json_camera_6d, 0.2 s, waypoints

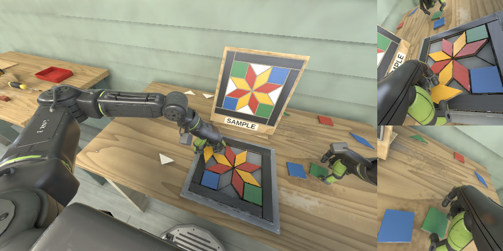R 449 149 480, -10 62 78, 59 -59 55, 38, tips 15 11 113, 15 83 114, 7 44 74, -10 40 66, -21 39 60. L 71 99 510, 1 76 65, -99 7 -7, 19, tips 17 -23 107, 17 -69 108, 7 -45 63, -10 -42 56, -22 -42 51. Base. Camera 477, 0 -68 -73
{"right": {"position": [0.449, 0.149, 0.480], "rotation": [-0.802, -0.514, 0.305, 0.589, -0.594, 0.547], "gripper": 0.038, "thumb": [0.015, 0.011, 0.113], "index": [0.015, 0.083, 0.114], "middle": [0.007, 0.044, 0.074], "ring": [-0.010, 0.040, 0.066], "little": [-0.021, 0.039, 0.060]}, "left": {"position": [0.071, 0.099, 0.510], "rotation": [0.102, 0.645, -0.757, -0.995, 0.071, -0.074], "gripper": 0.019, "thumb": [0.017, -0.023, 0.107], "index": [0.017, -0.069, 0.108], "middle": [0.007, -0.045, 0.063], "ring": [-0.010, -0.042, 0.056], "little": [-0.022, -0.042, 0.051]}, "base": [0.000, 0.000, 0.000]}

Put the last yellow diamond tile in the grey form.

{"right": {"position": [0.449, 0.149, 0.480], "rotation": [-0.804, -0.511, 0.305, 0.587, -0.596, 0.548], "gripper": 0.038, "thumb": [0.015, 0.010, 0.113], "index": [0.015, 0.083, 0.114], "middle": [0.007, 0.044, 0.074], "ring": [-0.010, 0.040, 0.066], "little": [-0.021, 0.039, 0.060]}, "left": {"position": [0.099, 0.137, 0.481], "rotation": [-0.148, 0.640, -0.754, -0.989, -0.114, 0.097], "gripper": 0.004, "thumb": [0.017, -0.028, 0.105], "index": [0.018, -0.062, 0.105], "middle": [0.007, -0.045, 0.063], "ring": [-0.011, -0.042, 0.056], "little": [-0.021, -0.041, 0.051]}, "base": [0.000, 0.000, 0.000]}
